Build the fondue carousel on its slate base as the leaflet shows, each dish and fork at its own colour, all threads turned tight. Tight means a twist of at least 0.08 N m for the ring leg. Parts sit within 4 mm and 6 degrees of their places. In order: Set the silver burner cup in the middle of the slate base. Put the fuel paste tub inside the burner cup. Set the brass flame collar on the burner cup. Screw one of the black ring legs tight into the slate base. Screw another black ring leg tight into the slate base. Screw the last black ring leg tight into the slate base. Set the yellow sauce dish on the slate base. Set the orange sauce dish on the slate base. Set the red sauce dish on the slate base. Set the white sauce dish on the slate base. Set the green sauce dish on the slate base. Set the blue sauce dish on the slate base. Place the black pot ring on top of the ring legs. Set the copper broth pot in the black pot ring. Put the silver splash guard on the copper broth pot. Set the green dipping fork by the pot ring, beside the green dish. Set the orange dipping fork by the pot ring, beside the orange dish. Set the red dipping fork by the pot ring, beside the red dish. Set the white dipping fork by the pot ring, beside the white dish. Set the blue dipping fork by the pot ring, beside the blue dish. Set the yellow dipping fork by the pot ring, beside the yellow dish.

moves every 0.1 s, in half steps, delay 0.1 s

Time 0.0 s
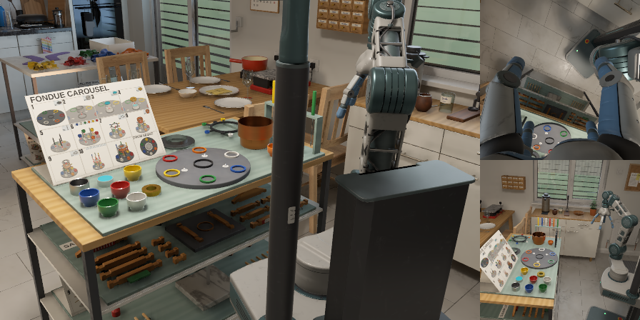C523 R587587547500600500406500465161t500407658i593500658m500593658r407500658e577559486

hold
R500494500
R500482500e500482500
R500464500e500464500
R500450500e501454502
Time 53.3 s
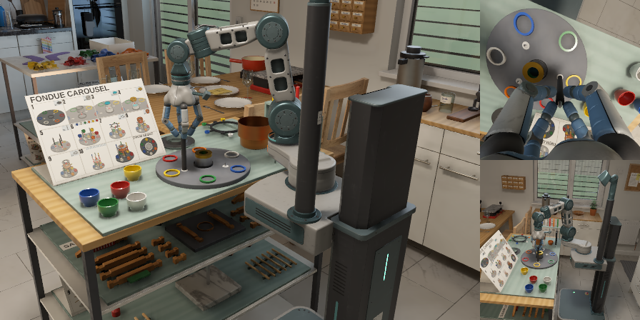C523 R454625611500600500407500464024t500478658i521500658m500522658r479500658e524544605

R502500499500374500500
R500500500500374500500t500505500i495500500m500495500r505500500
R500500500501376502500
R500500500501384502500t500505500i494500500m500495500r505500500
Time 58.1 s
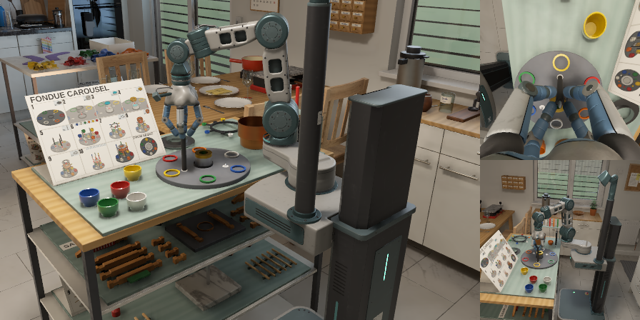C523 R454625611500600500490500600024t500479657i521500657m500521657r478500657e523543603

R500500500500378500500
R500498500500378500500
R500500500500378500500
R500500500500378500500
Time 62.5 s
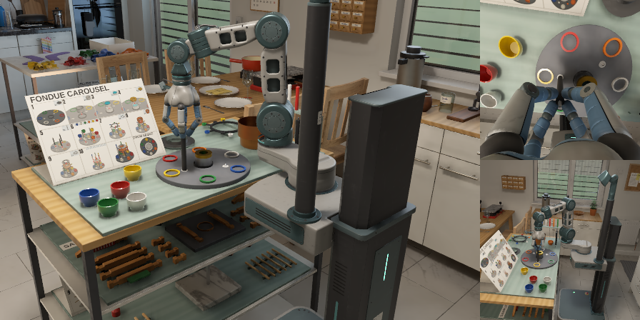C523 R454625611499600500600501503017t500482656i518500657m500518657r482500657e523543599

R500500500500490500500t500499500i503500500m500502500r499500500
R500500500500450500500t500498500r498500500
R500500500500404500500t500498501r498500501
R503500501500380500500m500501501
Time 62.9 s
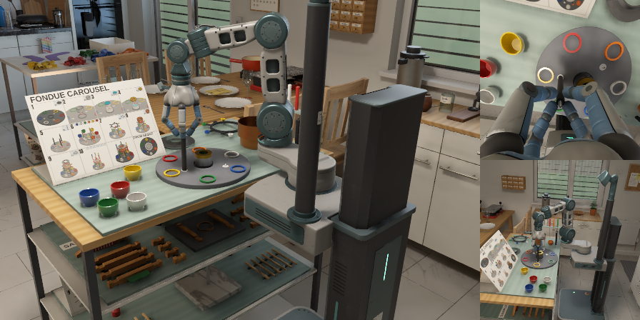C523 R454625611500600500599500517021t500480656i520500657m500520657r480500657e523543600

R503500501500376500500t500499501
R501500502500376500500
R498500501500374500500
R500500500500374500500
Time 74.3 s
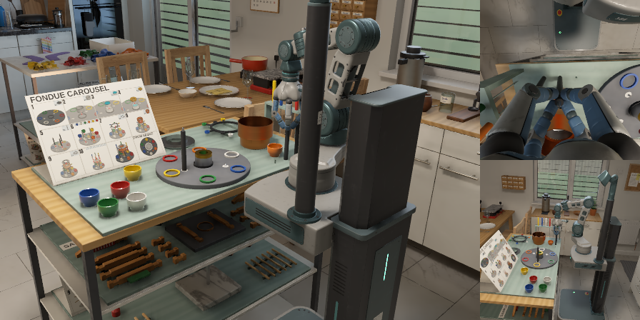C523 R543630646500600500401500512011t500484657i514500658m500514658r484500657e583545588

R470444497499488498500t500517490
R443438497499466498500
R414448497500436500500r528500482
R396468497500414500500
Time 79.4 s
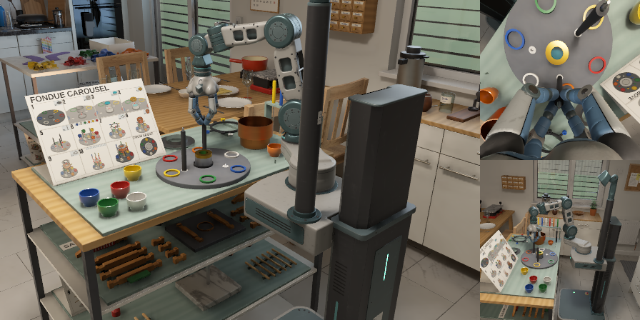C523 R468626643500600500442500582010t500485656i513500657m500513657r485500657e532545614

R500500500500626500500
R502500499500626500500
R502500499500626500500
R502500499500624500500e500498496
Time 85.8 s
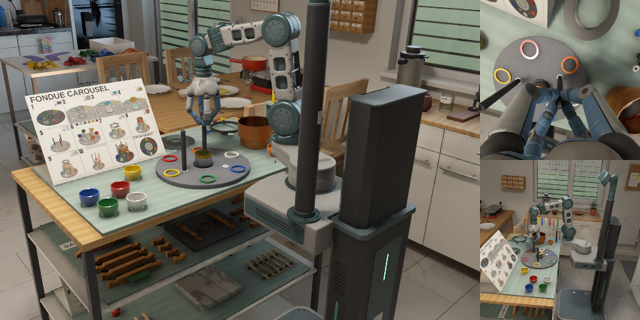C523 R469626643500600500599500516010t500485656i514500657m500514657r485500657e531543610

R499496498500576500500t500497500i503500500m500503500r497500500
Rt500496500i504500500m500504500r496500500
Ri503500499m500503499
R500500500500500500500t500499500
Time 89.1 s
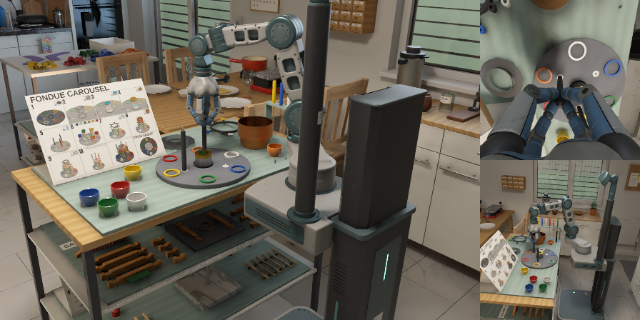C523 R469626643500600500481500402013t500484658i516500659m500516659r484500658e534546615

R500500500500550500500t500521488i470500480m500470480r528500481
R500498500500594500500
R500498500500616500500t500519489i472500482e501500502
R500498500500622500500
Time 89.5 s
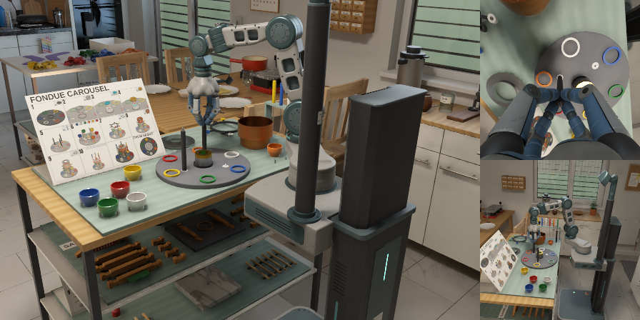C523 R469626643500600500450500414010t500486657i514500657m500514657r486500657e533545615

R500498500500622500500m500472481
R499498498500622500500
R500498500500622500500
R500498500500622500500
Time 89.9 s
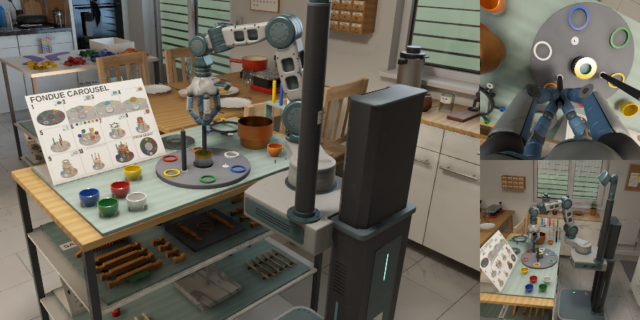C523 R469626643500600500402500483010t500486657i514500657m500514657r486500657e533545615

R500498500500622500500
R500498500500622500500
R500498500500622500500e500500500
R500498500500622500500
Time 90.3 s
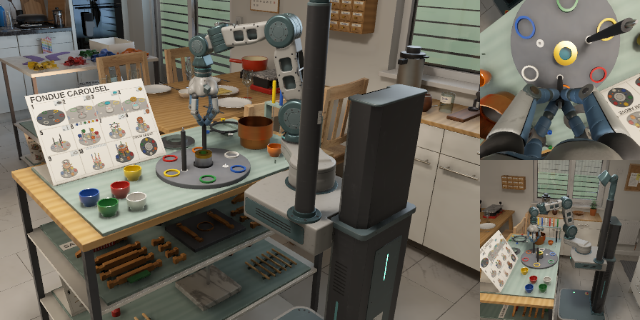C523 R469626643500600500423500564010t500486657i514500657m500514657r486500657e533544614

R500496500500622500500
R499496498500622500500
R500498500500622500500
R500496500500622500500
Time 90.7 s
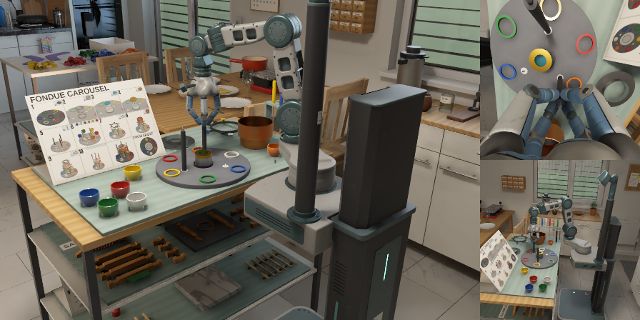C523 R469626643500600500500500600010t500486657i514500657m500514657r486500657e532544613

R500496500500622500500
R500496500501622502500
R500496500501622502500
R499496498500622500500t500514492i479500487m500478486r521500487e499500494
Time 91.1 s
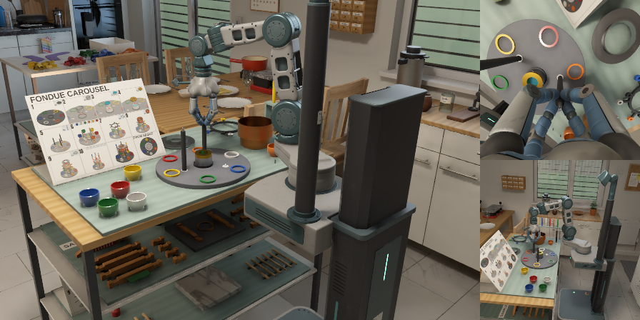C523 R469626643500600500576500565010t500486657i514500657m500514657r486500657e531543611

R499496498500622500500t500505498i492500496m500492496r507500496
R500496500500614500500t500499500i501500500m500501500r499500500
R500496500500574500500t500497500i503500500m500503500r497500500
R500498500500530500500t500495500i505500500m500505500r495500500
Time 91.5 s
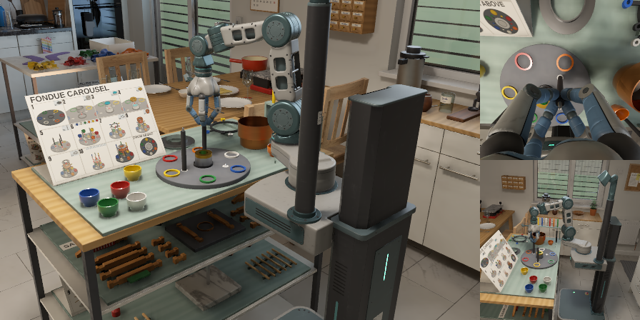C523 R469626643499600500599501485012t500485657i515500657m500516658r484500657e531543609

Rm500503499
Rm500503500
Ri502500500m500502500
R502500499500472500500t500499500r499500500
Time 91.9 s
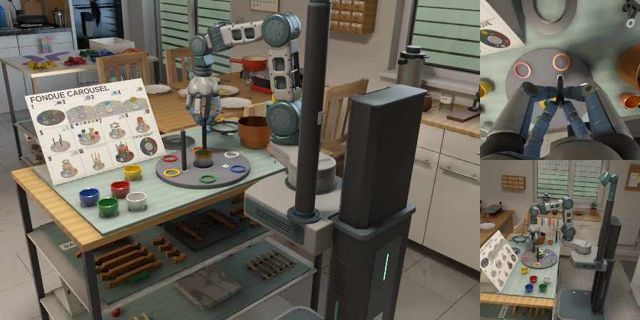C523 R469626643499600500596501472021t500480657i520500657m500520657r480500657e530543609

R500500500500426500500t500499500
R500500500500390500500m500501500r499500500
R500500500500376500500
R500500500500374500500
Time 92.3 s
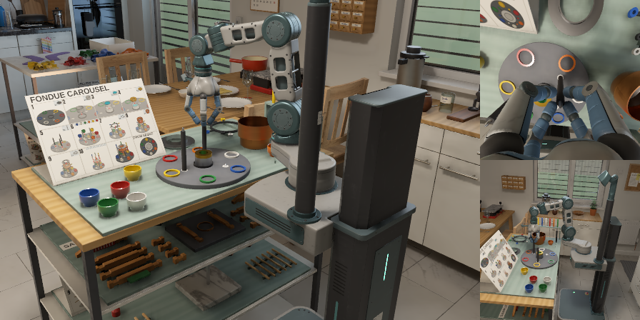C523 R469626643499600500599501516023t500479657i521500657m500521658r479500657e531543610

R500500500500374500500
R500500500500374500500
R500500500500376500500
R500498500500376500500
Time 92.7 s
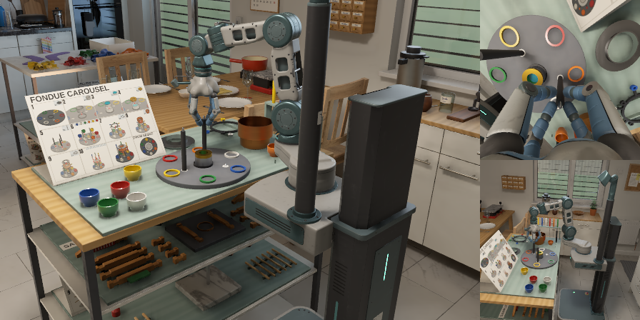C523 R469626643500600500549500587024t500479657i521500657m500522658r479500657e532544612

R500500500500374500500e506504513
R501500502500374500500
R503500501500374500500
R500500500500376500500
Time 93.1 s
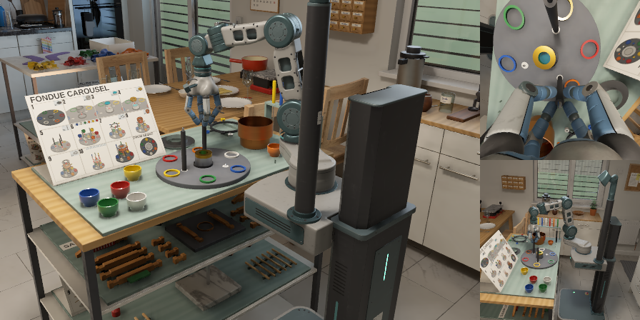C523 R469626643500600500462500593024t500479657i521500657m500522658r479500657e533544614

R499500498500376500500
R500500500500374500500
R500500500500374500500
R500500500500374500500
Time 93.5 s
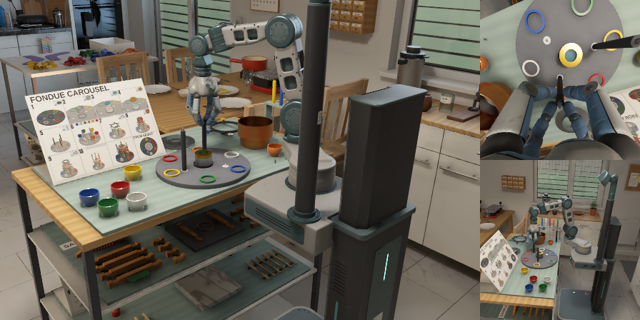C523 R469626643500600500404500528024t500479657i521500657m500522658r479500657e533545614

R500500500500376500500
R500500500500376500500t500505500i495500500m500495500r504500500
R500500500500374500500
R500500500500400500500m500495500r504500500
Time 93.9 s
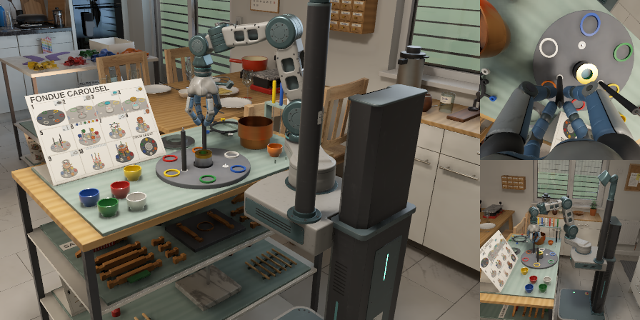C523 R469626643500600500418500443022t500480657i520500657m500521658r479500657e533545615

R500500500500448500500t500505500i495500500m500495500r504500500
Rt500500501i495500500m500495500r504500500
Rt500499500i499500500m500497500r505500500
R500500500t500505497i494500496m500493496r506500497
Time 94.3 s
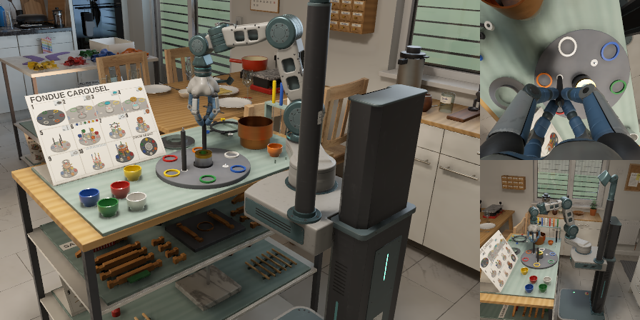C523 R469626643500600500451500413013t500484658i516500658m500516658r483500658e533545615

R500500500500510500500t500513493i483500490m500483490r516500491
R500500500500550500500t500519489i474500483m500475483r524500484
R500500500500596500500t500514493i479500488m500480488r519500489
R500498500502620499500t500515492i478500487m500479487r520500488e500500500
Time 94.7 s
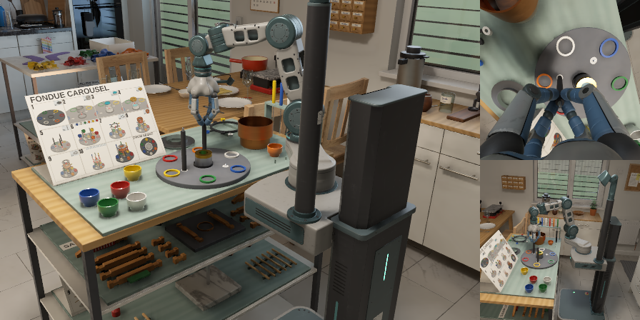C523 R469626643500600500440500420010t500485657i515500657m500514657r485500657e533545615

R500498500502624499500t500516491i476500485m500476485r522500486
R500498500500626500500t500518490i473500483m500474483r525500484
R500498500500626500500t500519489i472500482m500472482r526500482
R500498500500626500500
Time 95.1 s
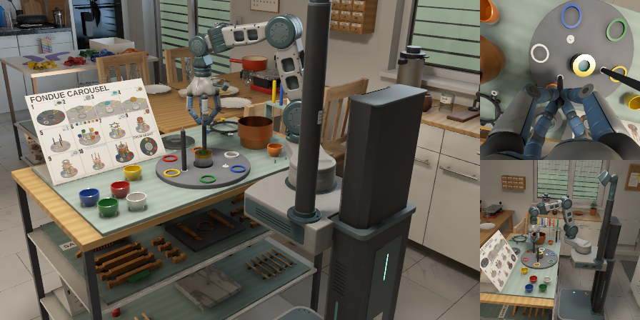C523 R469626643501600500400501495010t500485657i514500657m500514657r486500657e533545615

R500498500500626500500
R500498500500626500500
R502498499500626500500
R502498499500624500500
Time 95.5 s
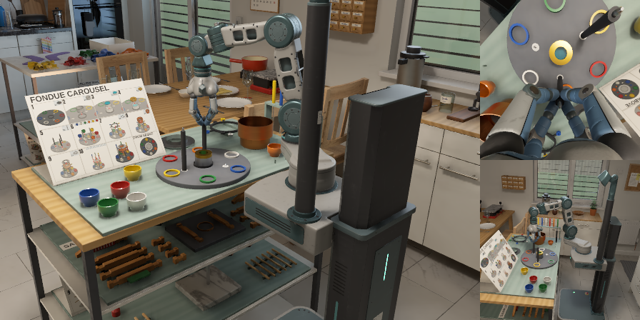C523 R469626643501600500434501575010t500485657i514500657m500514657r486500657e532544614

R500498500500624500500e501500497
R500498500500626500500
R502498499500626500500
R499498498500626500500
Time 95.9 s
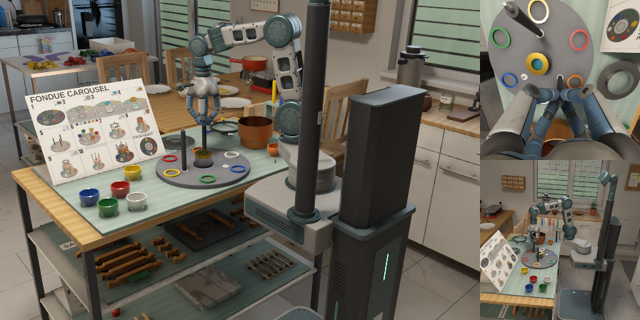C523 R469626643500600499517501599010t500485657i514500657m500514657r486500657e532544613

R499498498500626500500
R499496498500626500500
R499496498500624500500e499498494
R499496498500624500500
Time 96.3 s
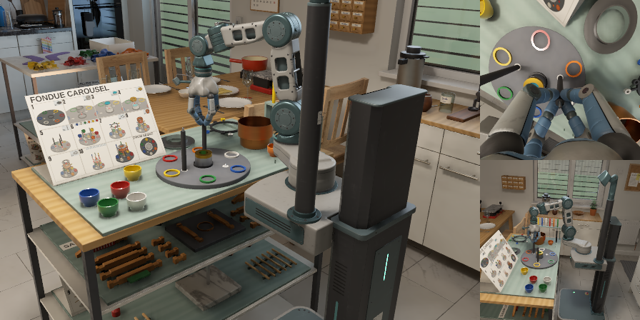C523 R469626643500600499588501548010t500486657i514500657m500514657r486500657e531543611

R499496498500616500500
R499496498500576500500
R499498498502532499500
hold
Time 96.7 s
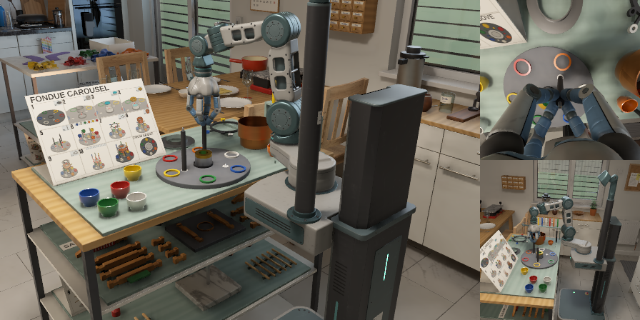C523 R469626643500600500597500475010t500486656i514500657m500514657r486500656e530543609

R499498498500502500500
hold
hold
Rt500518490i472499482m501471481r526499483
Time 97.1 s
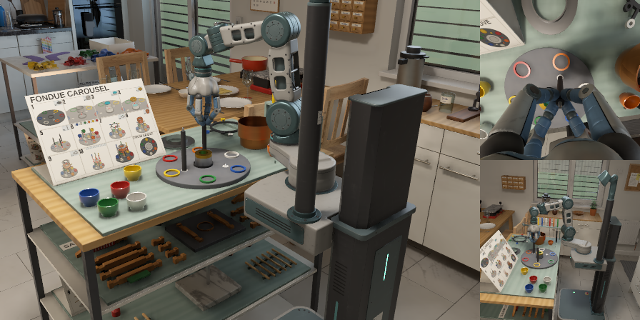C523 R469626643500600500596500472010t500486657i514500657m500514657r486500656e530543609

R500496500t500509496i485500492m500485492r514500493
Rt500500499i499500500m500501500r499500500
Rt500498500i502500500m500502500r498500500
Rt500496500i504500500m500504500r496500500
Rt500496500i504500499m500503499r497500499
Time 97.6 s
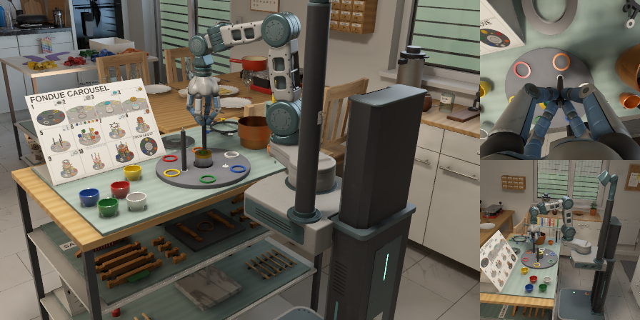C523 R469626643500600500596500472014t500484657i517500658m500517658r483500657e530543609

hold
Rm500503500r498500500
R500498500t500498500i502500500
R500486500r498500501
R502472499t500494501i506500501m500506500r493500501
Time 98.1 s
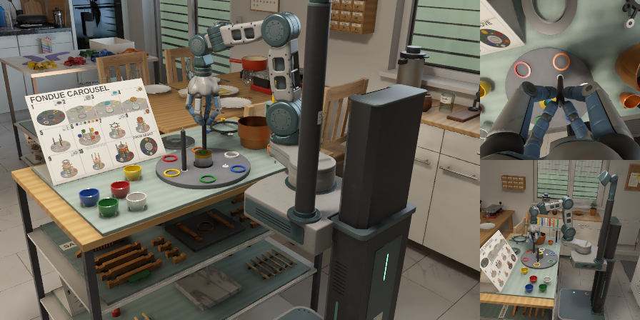C523 R469625643500600500596500472021t500480657i520500657m500520657r481500656e530543609

R507452501500498500500t500494501
R516438501500490500500
R542434504500468500500
R567438505500444500500i501500500
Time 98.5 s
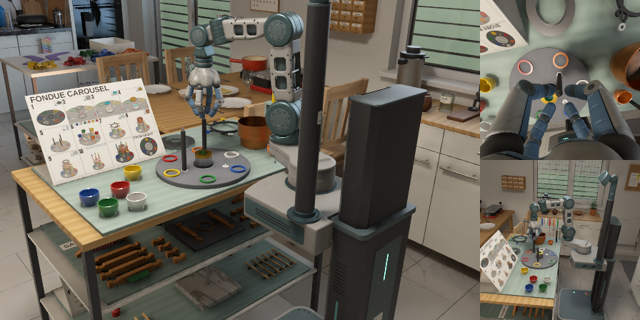C523 R470616643499600500597501474033t500474658i525500658m500526657r475500657e533543608

R582454509500424500500
R582474509499410498500e568500498
R579494511499402498500
R579506512499400498500
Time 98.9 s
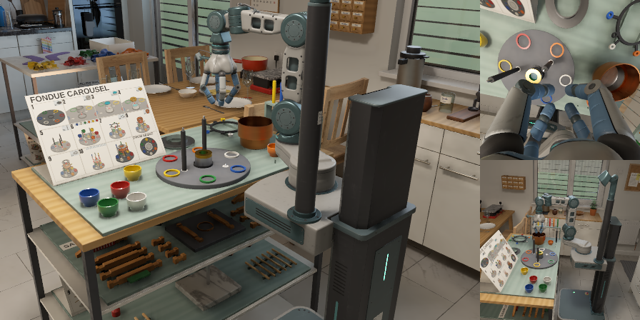C523 R485607645499600500597501524034t500473658i526500658m500526657r474500657e546542605

R578512513499402498500
R575516512500402500500
R575518512500400500500
R578518513500400500500
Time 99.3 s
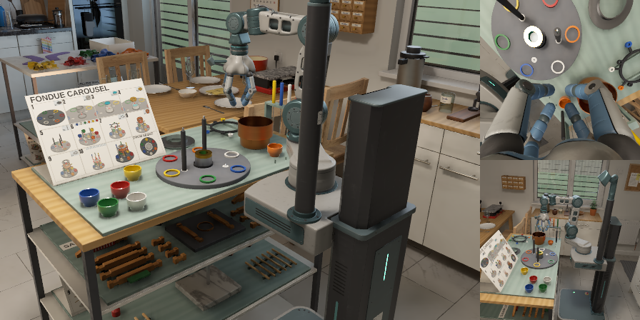C523 R501609647500600500558500581034t500473658i526500658m500526657r474500657e559543603

R578514513499402498500
R579512512499402498500
R579506511500400500500
R579502511500400500500
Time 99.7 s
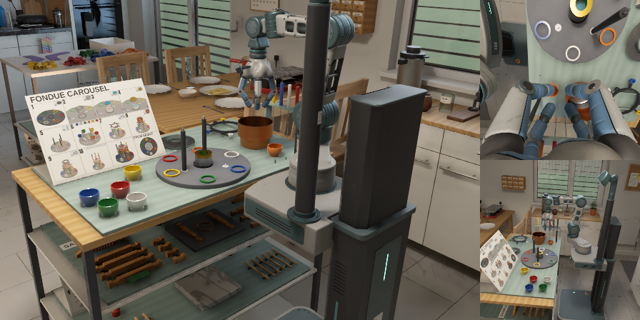C523 R518612650500600499491501600034t500473658i526500658m500526657r474500657e569543600

R579498511502402499500
R577496512501402497500
R581494512499402498500
R584496512500404500500
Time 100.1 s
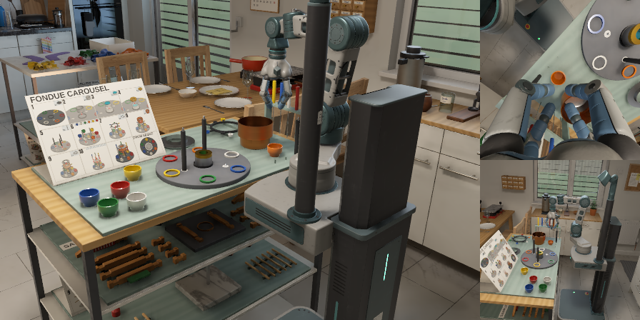C523 R534612652500600500428500570034t500473658i526500658m500526657r474500657e577544595

R581508512500422500500
R573520509502442499500
R547530506501466497500
R523532502501484497500
